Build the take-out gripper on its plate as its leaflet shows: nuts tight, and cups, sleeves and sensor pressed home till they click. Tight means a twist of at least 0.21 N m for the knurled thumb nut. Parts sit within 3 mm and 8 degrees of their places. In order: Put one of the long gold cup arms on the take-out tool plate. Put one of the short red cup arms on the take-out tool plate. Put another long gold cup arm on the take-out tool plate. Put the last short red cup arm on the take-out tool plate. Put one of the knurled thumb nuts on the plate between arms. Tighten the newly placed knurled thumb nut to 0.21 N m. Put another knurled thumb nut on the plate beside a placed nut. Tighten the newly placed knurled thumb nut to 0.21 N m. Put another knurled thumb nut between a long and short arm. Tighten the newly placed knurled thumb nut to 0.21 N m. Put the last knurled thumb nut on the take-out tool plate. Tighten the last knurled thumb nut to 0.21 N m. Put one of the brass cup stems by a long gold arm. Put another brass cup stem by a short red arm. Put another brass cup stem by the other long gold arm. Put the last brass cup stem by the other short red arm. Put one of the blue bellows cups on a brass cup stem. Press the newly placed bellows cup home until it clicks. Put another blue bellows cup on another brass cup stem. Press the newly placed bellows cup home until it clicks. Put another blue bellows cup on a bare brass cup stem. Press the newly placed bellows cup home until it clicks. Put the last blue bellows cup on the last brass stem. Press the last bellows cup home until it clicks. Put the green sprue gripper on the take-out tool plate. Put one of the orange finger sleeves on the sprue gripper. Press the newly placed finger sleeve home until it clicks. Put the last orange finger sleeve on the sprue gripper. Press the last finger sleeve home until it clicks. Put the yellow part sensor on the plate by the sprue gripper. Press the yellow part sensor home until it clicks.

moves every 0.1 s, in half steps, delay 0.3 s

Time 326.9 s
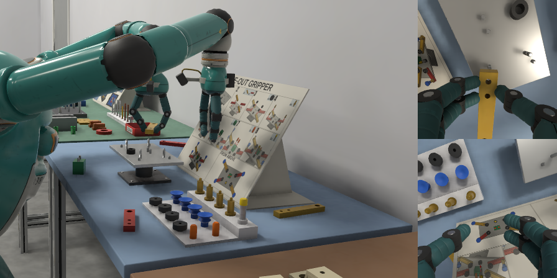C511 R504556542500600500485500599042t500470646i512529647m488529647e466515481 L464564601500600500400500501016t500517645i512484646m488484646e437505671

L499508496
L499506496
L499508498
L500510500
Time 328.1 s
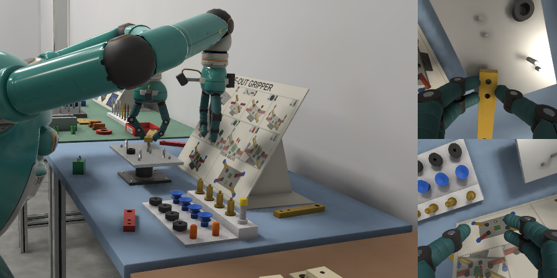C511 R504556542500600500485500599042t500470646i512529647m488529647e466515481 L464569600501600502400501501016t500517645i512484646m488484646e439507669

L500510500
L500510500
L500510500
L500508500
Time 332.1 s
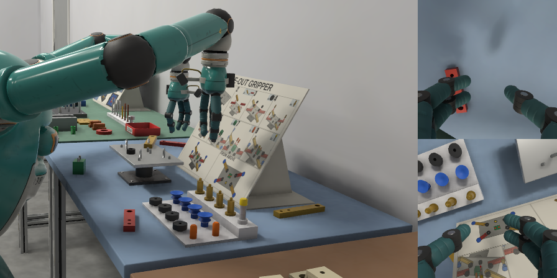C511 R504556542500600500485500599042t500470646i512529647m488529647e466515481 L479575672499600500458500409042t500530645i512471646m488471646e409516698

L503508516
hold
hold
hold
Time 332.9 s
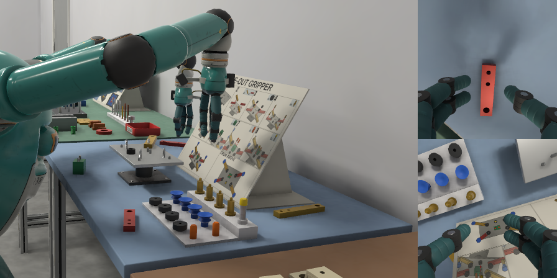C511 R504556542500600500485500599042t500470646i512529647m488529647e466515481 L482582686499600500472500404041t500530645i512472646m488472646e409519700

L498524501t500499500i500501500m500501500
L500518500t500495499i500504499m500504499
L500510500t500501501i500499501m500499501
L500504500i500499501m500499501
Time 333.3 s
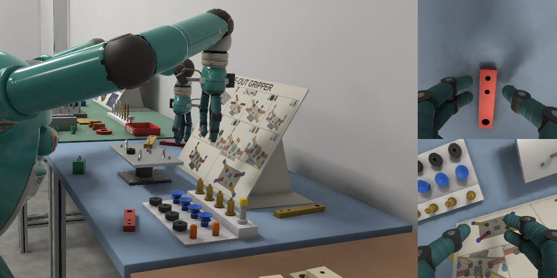C511 R504556543500600500485500599042t500470646i512529647m488529647e466515481 L482588686500600500471500404034t500526645i512475646m488475646e409520700

hold
Lt500493500i500507500m500508500
Lt500496499i500502499m500503499
Lt500488496i500509497m500509497
Lt500482493i500515495m500514495
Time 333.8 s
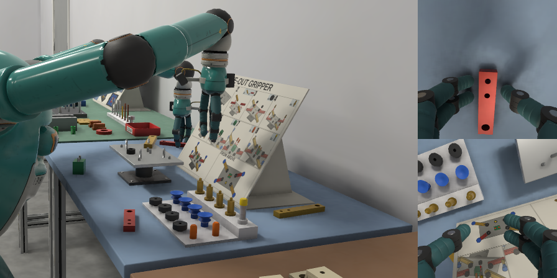C511 R504556542500600500485500599042t500470646i512529647m488529647e466515481 L482590686500600500471500404032t500525645i512476647m488476647e409521700

Lt500481492i500516495m500515495
Lt500484494
Lm500513496
hold
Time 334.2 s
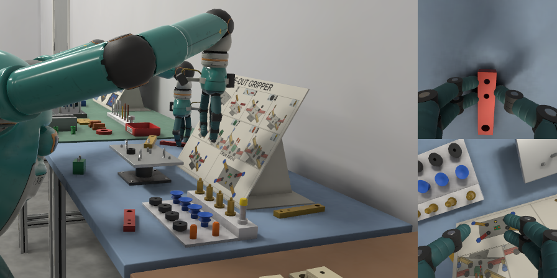C511 R504556542500600500485500599042t500470646i512529647m488529647e466515481 L482590686500600500471500404017t500516643i512482645m488483645e409521700

Lt500484493
L499490498m500514495
L498474494
L492460477
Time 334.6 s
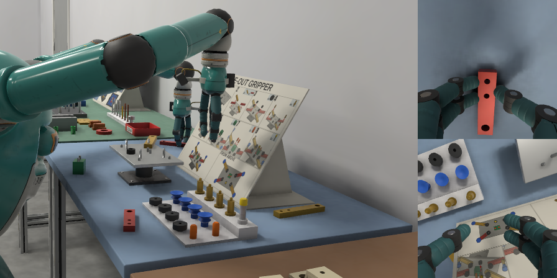C511 R504556542500600500485500599042t500470646i512529647m488529647e466515481 L482590686500600500471500404017t500516644i512483645m488483645e409521700

L483452455500504500500
L474452435500508500500e491476497
L469456420500510500500e496478495
L466460410500512500500e500480494
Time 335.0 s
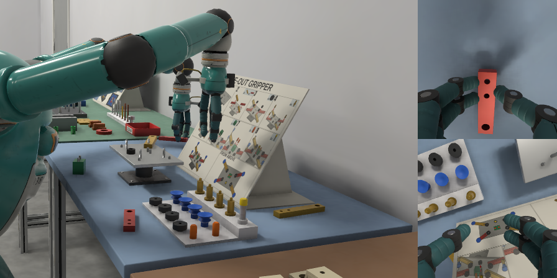C511 R504556543500600500485500599042t500470646i512529647m488529647e466515481 L480584683500600500471500404017t500516644i512483645m488483645e408520700

L464466407500514500500e506482492
L464470405500514500500e513480487
L464472405501514502500
L464476405501516502500
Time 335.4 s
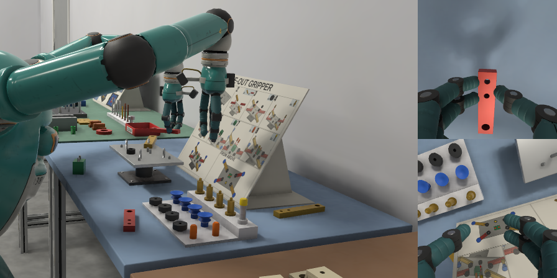C511 R504556542500600500485500599042t500470646i512529647m488529647e466515481 L474575665501600501463501407016t500516644i512483645m488483645e407515700

L463478403498516501500
L464480405498516501500
L463480403500516500500
L463482403501516502500e545474459
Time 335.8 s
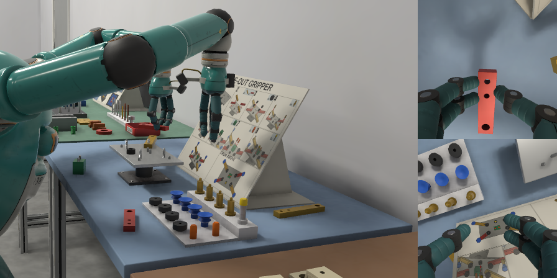C511 R504556542500600500485500599042t500470646i512529647m488529647e467515481 L466569645501600502453502412016t500516644i512483645m488483645e411511696

L463484403499514503500e545470453
L463486403498514501500e547472446
L460490401500514500500e549472439
L462492405500512500500
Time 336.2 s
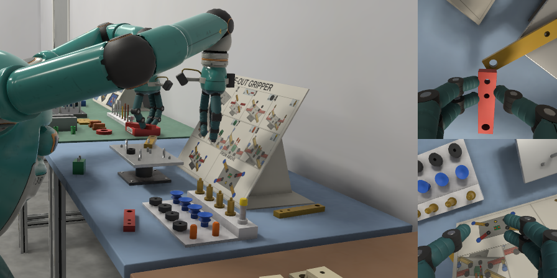C511 R504556542500600500485500599042t500470646i512529647m488529647e466515481 L458565624501600502443502418016t500516644i512483645m488483645e419507689

L466496410500510500500
L473504425498506501500
L480510446498504501500
L487512468
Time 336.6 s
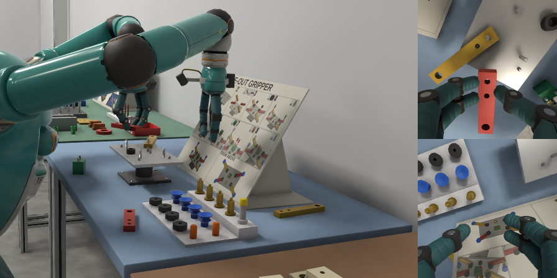C511 R504556542500600500485500599042t500470646i512529647m488529647e467515481 L450563604501600503436503424016t500516644i512483645m488483645e430501677

hold
hold
hold
hold
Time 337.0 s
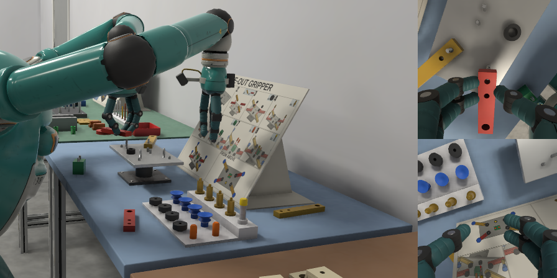C511 R504556542500600500485500599042t500470646i512529647m488529647e467515481 L446565593501600502434502425016t500516644i512483645m488483645e437499666

hold
L503502497503502501500
L507504496503502503500
L507504496
L505506496503500501500
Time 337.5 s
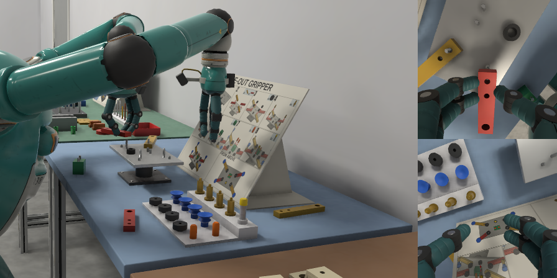C511 R504556542500600500485500599042t500470646i512529647m488529647e466515481 L446565593501600502434502425016t500516644i512483645m488483645e437499666

L501508497
L500508500
L500510500
L500510500
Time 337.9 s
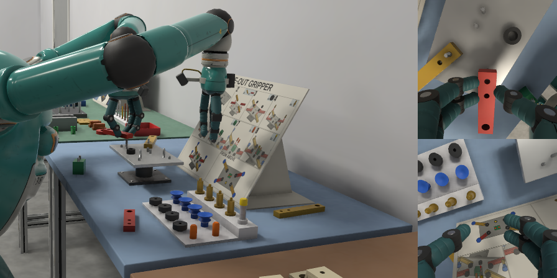C511 R504556542500600500485500599042t500470646i512529647m488529647e466515481 L447566592499600504433502426016t500516644i512483645m488483645e438500664

L500510500e500498500
L500510500
L500510500
L500510500
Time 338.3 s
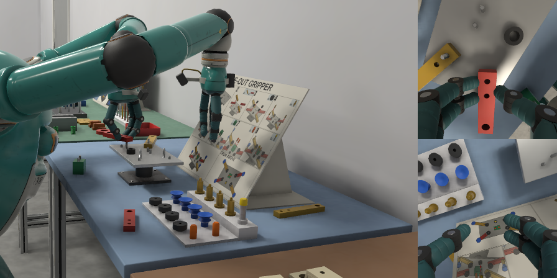C511 R504556542500600500485500599042t500470646i512529647m488529647e466515481 L447569592499600504433503426016t500516644i512483645m488483645e439501664

L500510500
L500510500
L500510500
L500510500
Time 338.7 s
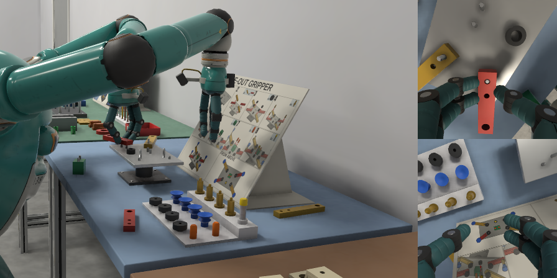C511 R504556542500600500485500599042t500470646i512529647m488529647e466515481 L447571592499600504433503426016t500516644i512483645m488483645e440501664

L500510500
L500510500
hold
L500500500
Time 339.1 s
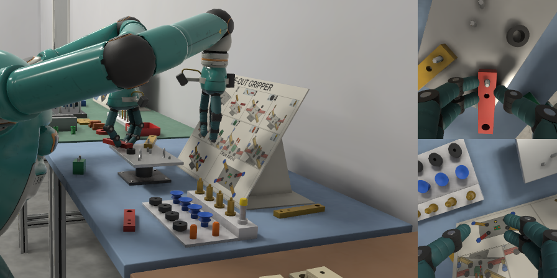C511 R504556542500600500485500599042t500470646i512529647m488529647e466515481 L447573592499600504433503426016t500516644i512483645m488483645e440502664

hold
L500500500
hold
hold
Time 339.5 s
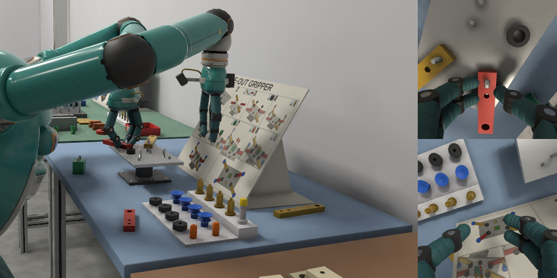C511 R504556542500600500485500599042t500470646i512529647m488529647e466515481 L447573592499600504433503426016t500516643i512483645m488483645e440503664

hold
R495500479 Lt500490496i500509497m500509497
R490500453500498500500 Lt500498499i500502499m500502499
R490506427500494500500 Lt500501500i500499500m500499500
R491512412500490500500 Lt500502500i500498500m500498500
R497518402500488500500
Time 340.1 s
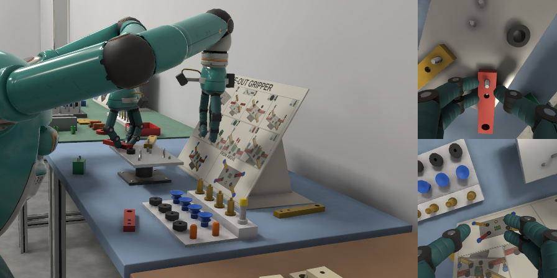C511 R504556541500600500485500599042t500470646i512529647m488529647e466515480 L447573592499600504433503426017t500516643i512483645m488483645e440503664

R505522401500488500500e454506438
R519530407500486500500
R535534415500484500500 L500498500t500503500i500497500m500498500
R554538433498486501500 L501484502
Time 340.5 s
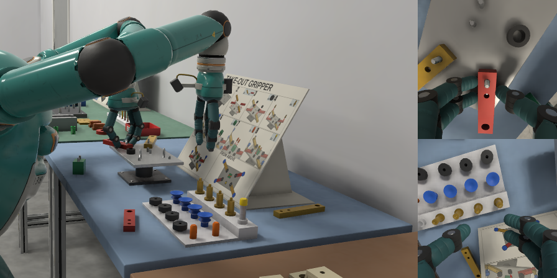C511 R503559521500600500477500597042t500470646i512529647m488529647e456517463 L447573592499600504433503426021t500519644i512480645m488481646e440503664

R570540457497486499500 L504468505t500504500i500496500m500496500
R583542489499484498500 L511462521t500507501i500494501m500493501
R590540510499484498500 L518462542t500507502i500494501m500493501
R592538530500486500500 L522466566498500501500t500506502
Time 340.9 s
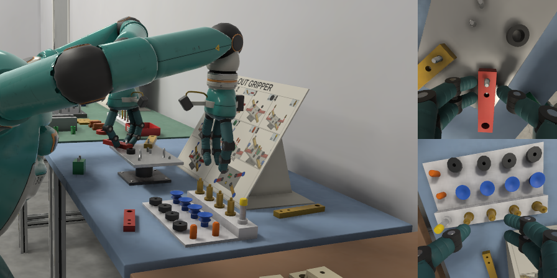C511 R509565505500600500468499595042t500470646i512529647m488529647e453520459 L447572592499600504433503426025t500521644i512478645m488480646e440502664

R589534544499488498500e560516592 L524472585m500497500e450506570
R580530551499488498500e554512598 L524478595t500502500e442508572
R572522552499490498500 L519480599500500500500e439514569
R557522544499494498500 L513484601498500501500e432518567
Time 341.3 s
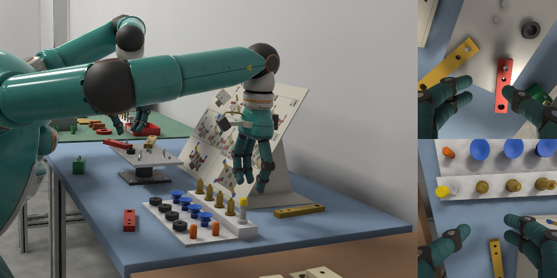C511 R528574505499600501458499591042t500470646i512529647m488529647e464525470 L450564601500600503433502426038t500528645i512473646m488473647e434501672

R539518535 L507486601i500499500
R522508520 L500486601
L496486601499500498500
L490490601
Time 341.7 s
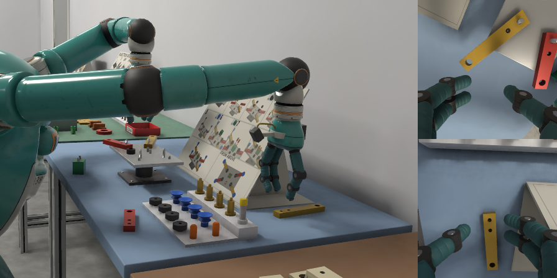C511 R543579515499600501451499587042t500470646i512529647m488529647e473529491 L454560622499600502433501426041t500530645i512472646m488472646e420504687

L483492601500500500500
L479492594500500500500
R500502500500498500500 L476494586
L477496569500500500500
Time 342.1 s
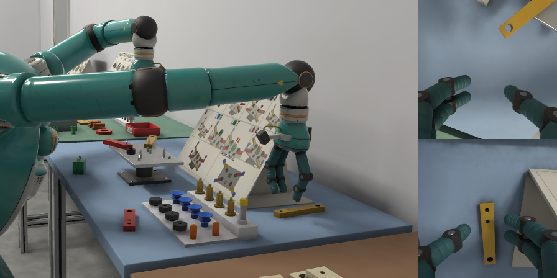C511 R546580518500600500451500587042t500470646i512529647m488529647e475529496 L453557643500600501433500426041t500530645i512471646m488471646e404509698

L481498549
L489498525
hold
hold
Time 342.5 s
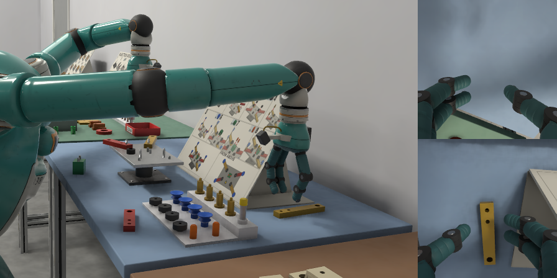C511 R546580518500600500451500587042t500470646i512529647m488529647e475529496 L449556661500600500433500426041t500530645i512471646m488471646e389513704

hold
R501518502t500503499i500498499m500498499
R501536502t500510497i500492498m500492498
R503542501t500504499i500497499m500497499
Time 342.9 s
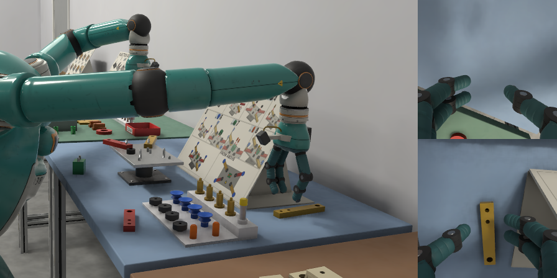C511 R546581518500600500451500587042t500470646i512529647m488529647e475529496 L447555665500600500433500426041t500530645i512471646m488471646e386514704

R502534499t500510498i500492499m500492499
R500528500t500501501i500499501m500499501
R500520500t500507498i500495499m500495499
Rt500495502i500503501m500503501
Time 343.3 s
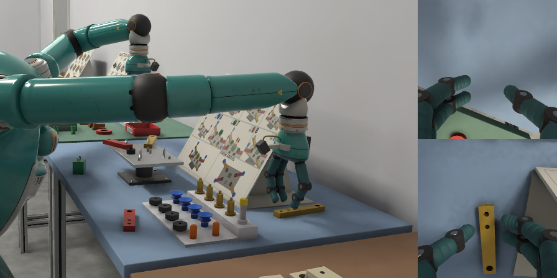C511 R546586518500600500451500587031t500476644i512524646m488524646e475532496 L447555664500600500433500426041t500530645i512471646m488471646e386514704

hold
R500500500t500500502i500498501m500498501
Rt500508501i500490501m500490501
Rt500503499i500498499m500498499
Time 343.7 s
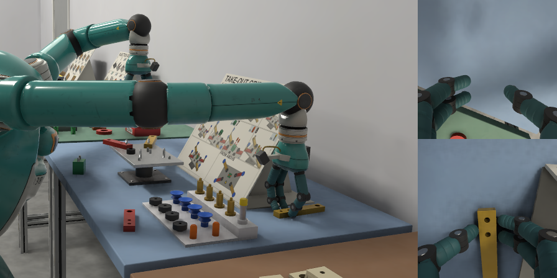C511 R546591518500600500451500587024t500480644i512521645m488521645e475535495 L447555664500600500433500426041t500530645i512471646m488471646e386514704

Rt500511497i500492498m500492498
Rt500517493i500488495m500488495
Rt500520491i500484494m500484494
hold
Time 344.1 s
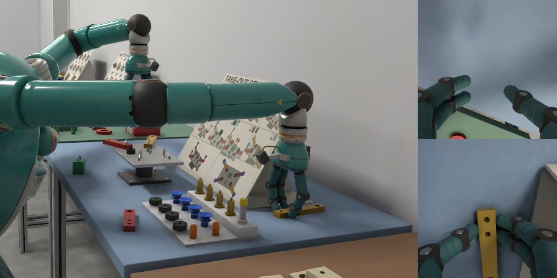C511 R546591518500600500451500587020t500481646i512518647m488518647e475535495 L447555664500600500433500426041t500530645i512471646m488471646e386514704

Rt500519491i500484494m500484494
Rt500518492
hold
hold
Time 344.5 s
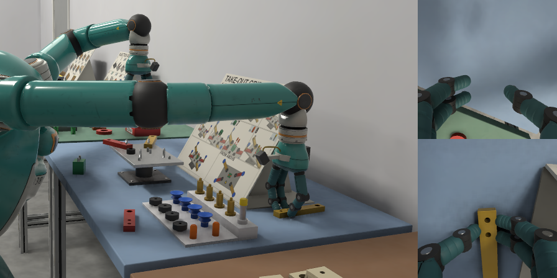C511 R546591518500600500451500587017t500484644i512517646m488517646e475535495 L447555664500600500433500426041t500530645i512471646m488471646e386514704

R500482500
R497462499498502501500
R489440493500512500500
R477426487500522500500e487458467
R459416478500534500500e476452443
R444420470500542500500e468458424
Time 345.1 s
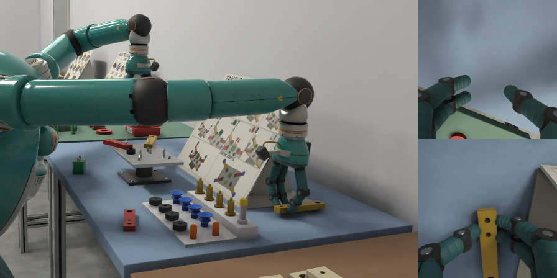C511 R546587518500600500451500587017t500484644i512517646m488517646e475533495 L447555664500600500433500426041t500530645i512471646m488471646e386514704

R428430467500546500500e459464417
R418438469500550500500e450466415
R408452472500554500500
R404458478500556500500
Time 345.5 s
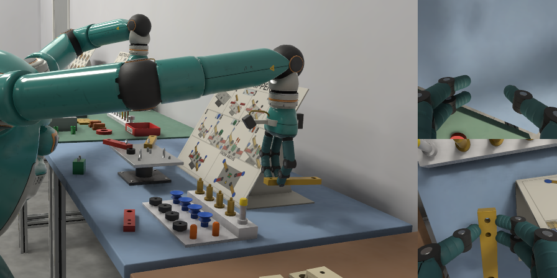C511 R538571513500600500472500596017t500484644i512517646m488517646e470524484 L447555664500600500433500426041t500530645i512471646m488471646e386513704

R399468488501558502500
R396476497503560501500
R395484508503562501500
R395490521503562501500e454482463
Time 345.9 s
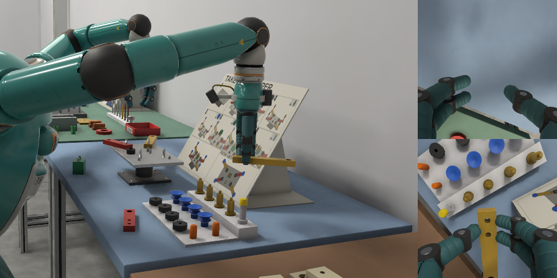C511 R516559507502600499516501599017t500484644i512517646m488517646e456518463 L447555664500600500433500426041t500530645i512471646m488471646e386514704

R398496536501562502500
R405500549501562502500
R413506561503560501500
R421510571503558501500
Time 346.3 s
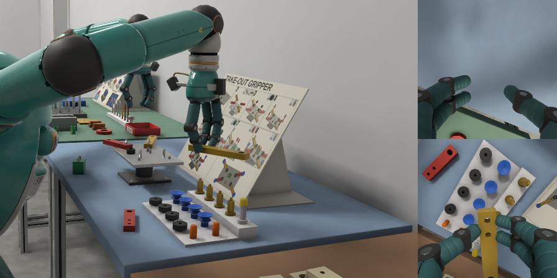C511 R497556509502600499553499585017t500484644i512517646m488517646e448515455 L447555664500600500433500426041t500530645i512471646m488471646e386513704

R431514582503558501500
R440514590503556501500e541484547
R448516596502552499500e548478562
R455516598502548499500e553480575
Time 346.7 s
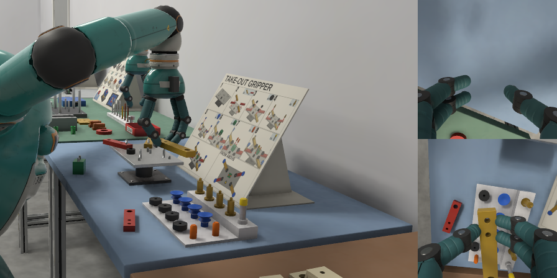C511 R476557523502600499587498549017t500484644i512517646m488517646e448512457 L447555664500600500433500426041t500530645i512471646m488471646e386513704

R465516596503542501500e551482582
R474516591503536501500
R483512573502526499500
R489508554500514500500
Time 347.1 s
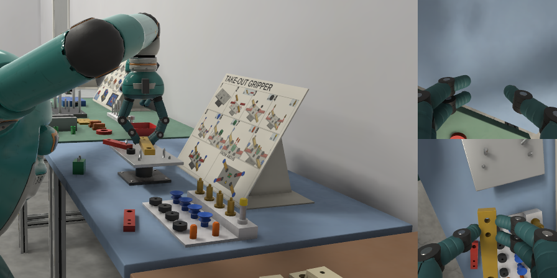C511 R466560541503600499598497518017t500484644i512517646m488517646e456509468 L447555664500600500433500426041t500530645i512471646m488471646e386513704

R495504529500506500500
hold
R500500500502500499500
hold
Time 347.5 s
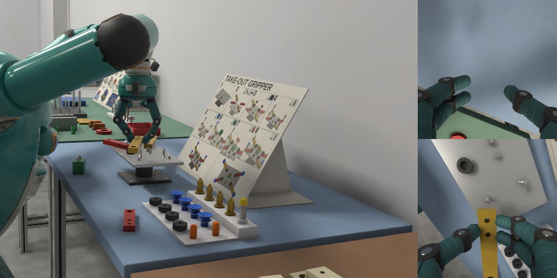C511 R462563556503600498600497499017t500484644i512517646m488517646e464507483 L447555664500600500433500426041t500530645i512471646m488471646e386514704

hold
R503502501
R503506503498500501500
R503510503497500499500
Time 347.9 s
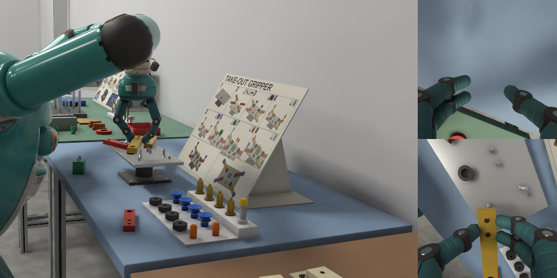C511 R461563558503600499600497498017t500484644i512517646m488517646e465507484 L447555664500600500433500426041t500530645i512471646m488471646e386514704

R503508503497500499500
R501508504
R501508502497500499500t500517493
R501508502
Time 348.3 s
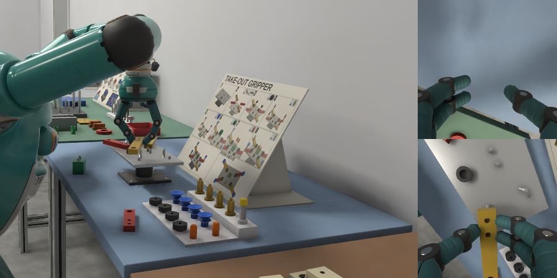C511 R462565558503600498600497498017t500484644i512517646m488517646e465507485 L447555664500600500433500426041t500530645i512471646m488471646e386514704

R501508502
R501510502
R500510500
R500510500
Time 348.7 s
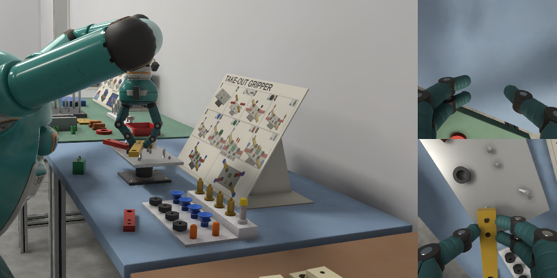C511 R462566559504600497600496498017t500483645i512517646m488517646e466508487 L447555664500600500433500426041t500530645i512471646m488471646e386514704

R500510500
R500510500
R500510500
R500510500
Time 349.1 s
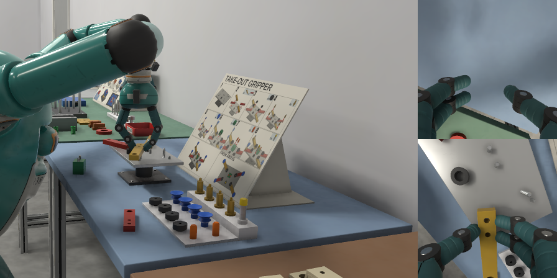C511 R462569559504600497600496498017t500483645i512517646m488517646e467509487 L447555664500600500433500426041t500530645i512471646m488471646e386514704

R500510500
R500510500
R500510500
R500510500
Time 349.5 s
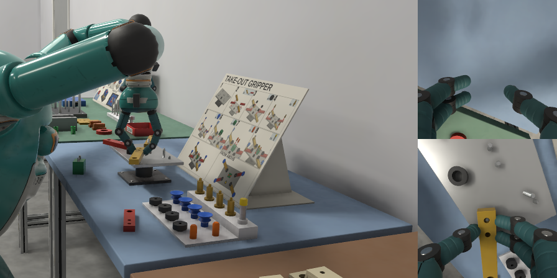C511 R462571559504600497600496498017t500483645i512517646m488517646e467510487 L447555664500600500433500426041t500530645i512471646m488471646e386514704

R500510500
R500510500
R500508500
R500500500
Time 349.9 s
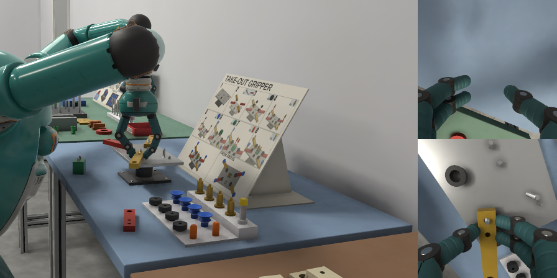C511 R462573559504600497600496498017t500483645i512517646m488517646e468511487 L447555664500600500433500426041t500530645i512471646m488471646e386514704

hold
hold
hold
hold
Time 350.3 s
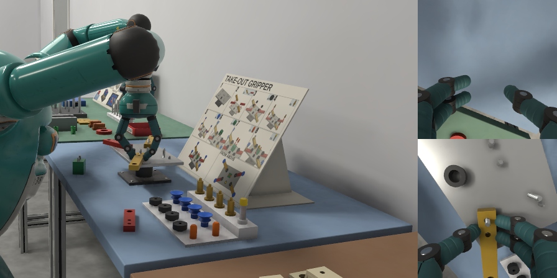C511 R462574559504600497600496498017t500483645i512517646m488517646e468511487 L447555664500600500433500426041t500530645i512471646m488471646e386514704

hold
Rt500512496i500490496m500489496
Rt500503499i500497499m500497499
Rt500499500i500501500m500501500
Rt500498500i500502500m500502500
Rt500497500i500503500m500503500
Rt500497500
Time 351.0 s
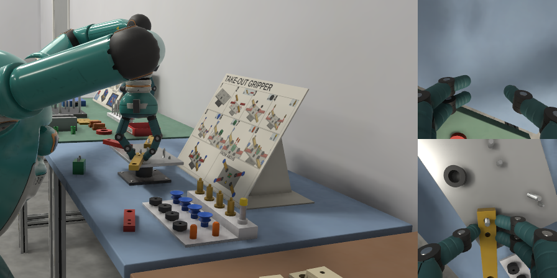C511 R462574559504600497600496498017t500483645i512517646m488517646e468511487 L447555664500600500433500426041t500530645i512471646m488471646e386514704

Rt500497500
hold
R500496500t500494500i500503500m500503500
R501478497t500493500i500504500m500504500
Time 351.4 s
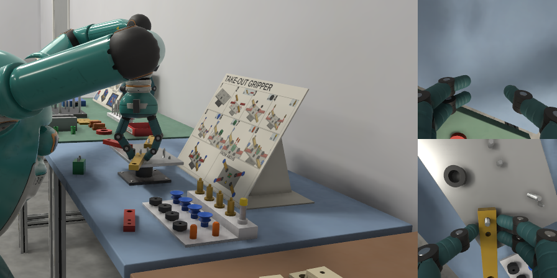C511 R462574559504600497600496498023t500481645i512520646m488520646e468511487 L447555664500600500433500426041t500530645i512471646m488471646e386514704

R508464491t500493500i500506500m500506500
R520466472t500495500i500506500m500506500
R532478451t500497501
R543488426501498502500
